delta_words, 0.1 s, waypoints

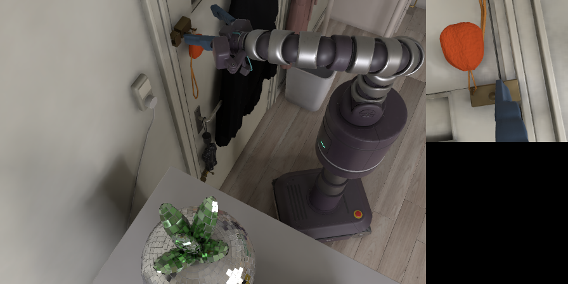R -123 938 867, -82 34 46, -49 1 -87, 116. Camera 2515, -5 88 48, 100 6 0

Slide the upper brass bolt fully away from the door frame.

R right 7 away 10 tipaway 0
